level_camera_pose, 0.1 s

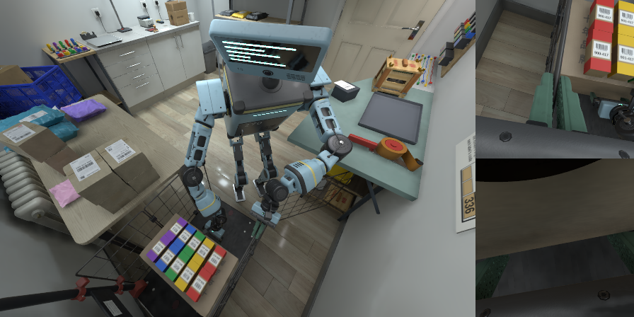R -191 1094 256, -38 81 -44, -84 -10 54, 108. L 63 731 198, -38 72 -58, -83 1 55, 7. Base. Camera 1490, -1 77 64, 100 2 0
R452773314462581456416490554108 L516683300462572442417501555007 B500500500

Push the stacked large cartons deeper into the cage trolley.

R448772309460580455417489555108 L514683303461574445418499557000
